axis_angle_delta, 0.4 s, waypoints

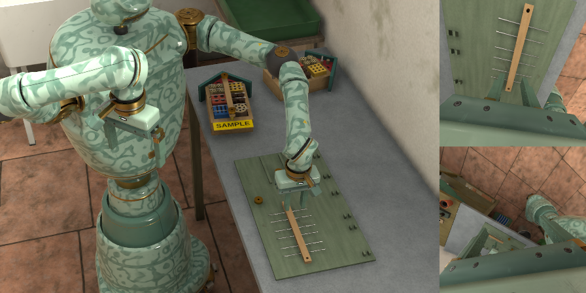R 441 -261 456, -1 0 -100, -96 -26 1, 110. L 580 129 87, 0 1 -100, -56 -83 -1, 34. Base. Camera 1196 -760 1262, -53 52 -67, 71 70 -2

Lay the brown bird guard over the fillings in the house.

right position: -0.1 0.0 0.0
left position: 0.2 0.0 -3.8; rotation: -0.09 -0.86 0.50 0.4
base: 0.0 0.0 0.0
